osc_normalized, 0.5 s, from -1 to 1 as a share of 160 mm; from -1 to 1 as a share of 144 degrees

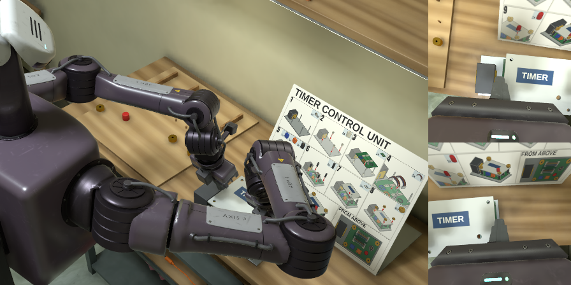R 505 -270 104, 32 -5 -94, -11 -99 2, 0. L 526 -90 104, 32 -2 -95, -10 -99 -2, 0. Base. Camera -430 -803 1307, 59 46 -66, 61 -79 0

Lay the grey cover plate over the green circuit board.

[-0.002, -0.002, -0.058, 0.000, 0.000, 0.000, 1.00, -0.010, 0.003, -0.068, -0.004, 0.001, 0.002, 1.00, 0.000, 0.000, 0.000]
